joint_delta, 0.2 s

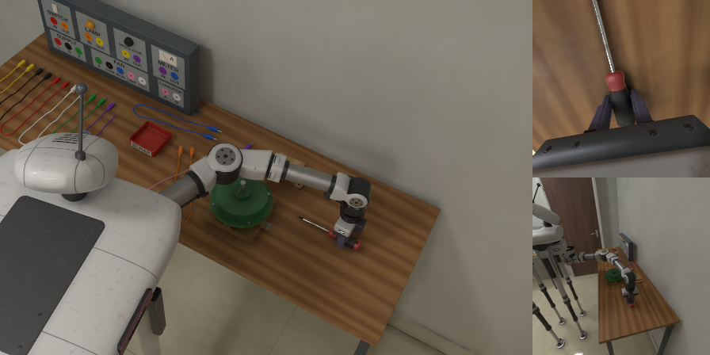R joints 24 97 101 62 78 83 18, 624 -530 15, 0 0 -100, 98 -21 0, 33. Torso joints 552. Base. Camera -461 -525 1569, 61 14 -78, 32 -94 8

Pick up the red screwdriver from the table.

R500503498500498503500495 B500500500
